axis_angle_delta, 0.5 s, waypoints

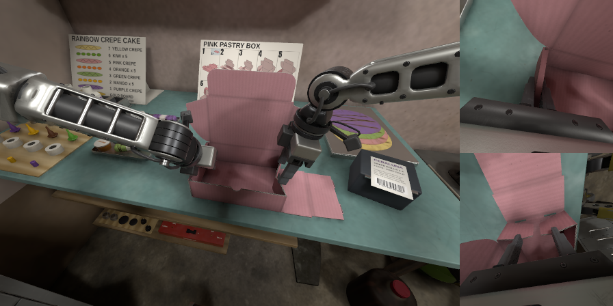R 438 -59 77, 2 18 -98, -100 1 -1, 59. L 459 158 37, 58 0 -81, -1 -100 0, 9. Base. Camera 120 16 392, 74 14 -66, 18 -98 0

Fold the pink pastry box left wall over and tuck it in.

right position: 0.0 -0.2 -0.8; rotation: -0.66 0.75 0.06 0.9; gripper: 6.0
left position: -0.1 -0.1 -3.1; rotation: -0.52 0.66 -0.54 0.8; gripper: 0.7
base: 0.0 0.0 0.0
